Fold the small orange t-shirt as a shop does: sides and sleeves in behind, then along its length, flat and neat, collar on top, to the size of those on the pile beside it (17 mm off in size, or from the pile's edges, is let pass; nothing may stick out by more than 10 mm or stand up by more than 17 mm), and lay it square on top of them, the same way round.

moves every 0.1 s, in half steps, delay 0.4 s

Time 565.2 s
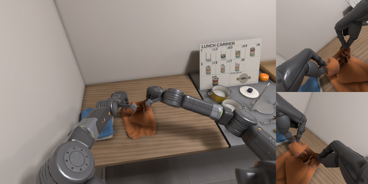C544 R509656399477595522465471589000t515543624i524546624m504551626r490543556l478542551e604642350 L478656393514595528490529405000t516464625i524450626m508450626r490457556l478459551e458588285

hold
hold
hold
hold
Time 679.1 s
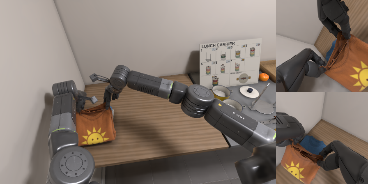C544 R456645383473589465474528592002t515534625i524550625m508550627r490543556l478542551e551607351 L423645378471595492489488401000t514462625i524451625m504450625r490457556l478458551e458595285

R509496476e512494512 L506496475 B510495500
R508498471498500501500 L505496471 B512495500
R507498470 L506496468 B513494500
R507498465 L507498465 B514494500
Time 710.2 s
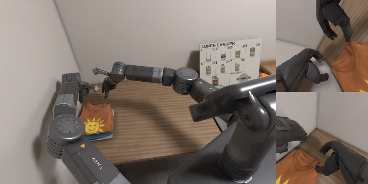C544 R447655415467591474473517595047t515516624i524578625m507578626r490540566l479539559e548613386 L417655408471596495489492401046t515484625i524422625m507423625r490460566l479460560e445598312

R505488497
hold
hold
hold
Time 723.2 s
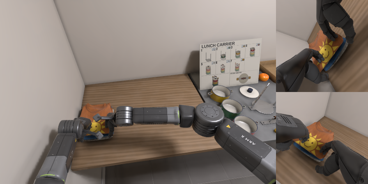C544 R458667361470593481473511596047t515516624i524578625m506578625r490540566l479539559e559618338 L428668356472596498489495401046t515484625i524423625m507423625r490460566l479460560e450601259

R496466498 L493464497
R494466499 L491466496
R493470497 L491468496
R492474498 L492472498
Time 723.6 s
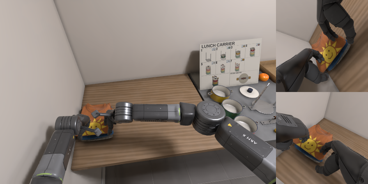C544 R458661361470593481473511596046t515516624i524578625m506577625r490540566l479539559e559615338 L428662356472596498489495401046t515484625i524423625m507423625r490460566l479460560e450598258

R493476497 L492474498
R494478499 L493480497
R496482498 L495482496
Re494490494
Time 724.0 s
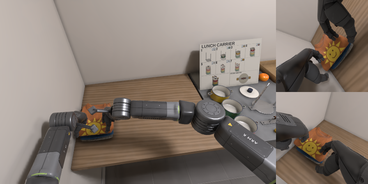C544 R456656361470593481473511596046t515516624i524578625m506577625r490540566l479539559e558613337 L426656356472596498489495401046t515484625i524423625m507423625r490460566l479460560e450596258

R502494499
hold
hold
hold
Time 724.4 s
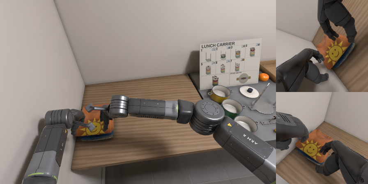C544 R455652361470593481473511596046t515516624i524578625m506577625r490540566l479539559e556611335 L424652356472596498489495401046t515484625i524423625m507423625r490460566l479460560e450596258

R510498501t500506500i500495500m500495500
R517498501t500510500
R524498501503500501500t500505500i500495500m500495500
R528498499t500504500i500495500m500495500
R532500502503500501500t500503500i500495500m500495500
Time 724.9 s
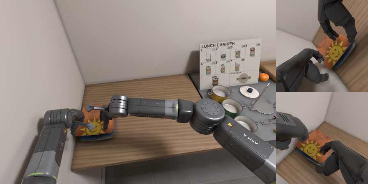C544 R455652361470593481473511596046t515516624i524577625m506577625r490540566l479539559e555610335 L424652356472596498489495401046t515484625i524423625m507423625r490460566l479460560e450595258

R532500502502502503500t500505499i499498499m500498499
R532502502504500502500t500501500i500498500m500498500
R530502503504500502500t500503500i500498500m500498500
R527502502507500503500t501510498i500494499m500495499r500501498l500500498
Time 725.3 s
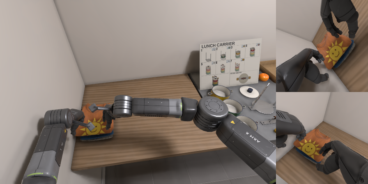C544 R459652361469593482473510596032t515523624i524571625m506570625r490540566l479539559e559610338 L424652356472596498489495401046t515484625i524423625m507423625r490460566l479460560e450595258

R522504501507500503500t500501500i500499500m500499500r500501500l500499500
R519506500510498505500t500497500m500501500l500500501
R514510500513496506500t499494501r500500501l500500501
R513514499519494507500
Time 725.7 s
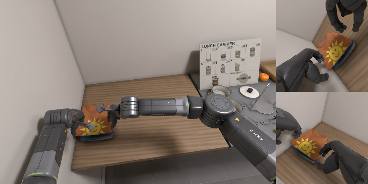C544 R464653362468593484473507596025t515527624i524567625m506567625r490540566l479539559e566610342 L424652356472596498489495401046t515484625i524423625m507423625r490460566l479460560e450595258

R512516500521492508500e520508509
R511520498523492507500
R509520499523492507500
R505520497522492505500
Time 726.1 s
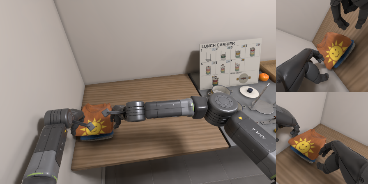C544 R467655363465593491471499596025t515527624i524567625m506567625r490541566l479539560e571611344 L424652356472596498489495401046t515484625i524423625m507423625r490460566l479460560e450596258

R501516497521492503500
R492514498518494503500
R485512498518496503500
R476512496515496502500
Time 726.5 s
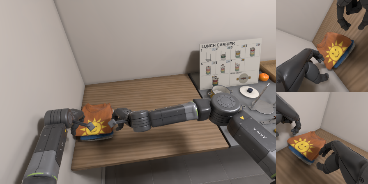C544 R468659363461592503467483593026t515526624i524567625m506567625r490540566l479539560e575613346 L424652356472596498489495401046t515484625i524423625m507423625r490460566l479460560e450596258

R472512494515498502500
R468512494514498500500
R469512496513498502500e464508484
R472510496513498502500
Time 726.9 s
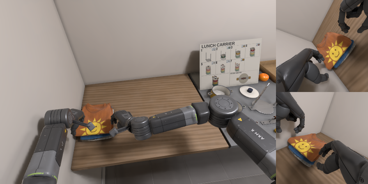C544 R466662364459590513464471589026t515526624i524567625m506567625r490540566l479539560e574616346 L424652356472596498489495401046t515484625i524423625m507423625r490460566l479460560e450596258

R476512496510498501500
R482514497509498499500
R485516498507498500500
R487516498506498501500
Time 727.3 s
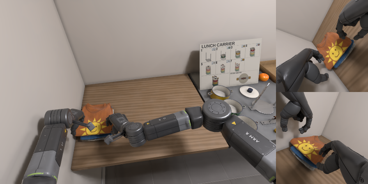C544 R460665363458588520463463585026t515526624i524567625m506567625r490540566l479539560e568619343 L424652356472596498489495401046t515484625i524423625m507423625r490460566l479460560e450596258

R490518499504498502500
R493518500503500501500
R494518499503500501500
R496516498503500501500
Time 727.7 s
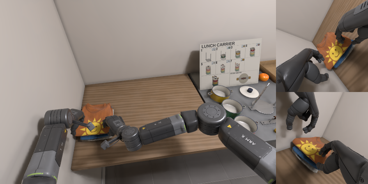C544 R456668363457587524461458582026t515526624i524567625m506567625r490540566l479539560e564620341 L424652356472596498489495401046t515484625i524423625m507423625r490460566l479460560e450596258

R499514498
R500508500
hold
R502498499m500500501
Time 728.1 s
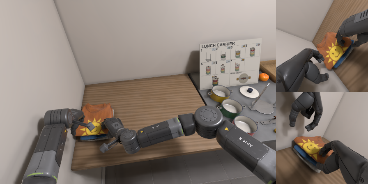C544 R454671363457586526461456581026t515526624i524567625m506567625r490540566l479539560e562623339 L424652356472596498489495401046t515484625i524423625m507423625r490460566l479460560e450596258

hold
hold
hold
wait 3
Rm500500499
